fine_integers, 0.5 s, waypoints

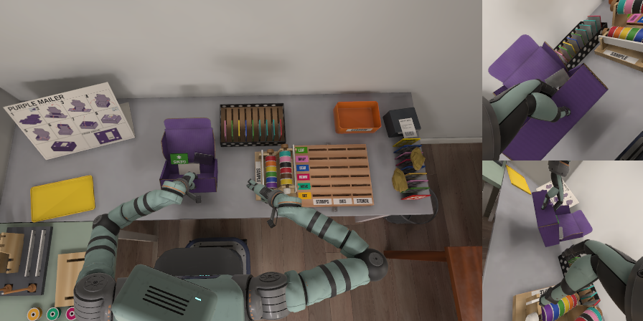R 358 -225 1015, 10 10 -99, 70 70 14, 80, tips 12 -7 104, 17 86 105, 3 86 105. L 395 20 990, -21 -11 -97, -97 12 20, 0, tips 12 -39 103, 17 -52 104, 4 -48 104. Base. Camera 153 -166 2206, 27 0 -96, -3 -100 -1
35813,-22549,101490,11800,28461,1986,8025,1227,-700,10414,1749,8588,10513,349,8582,10510,39532,1977,98975,19371,-21671,-823,0,1212,-3908,10324,1734,-5208,10353,395,-4785,10394,0,0,0

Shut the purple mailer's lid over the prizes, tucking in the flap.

35657,-22577,101558,11793,28441,2013,8003,1236,-676,10410,1741,8559,10520,355,8602,10508,39389,1970,99097,19424,-21738,-766,0,1224,-6902,8415,1715,-4427,10117,419,-3059,9370,5049,2266,1
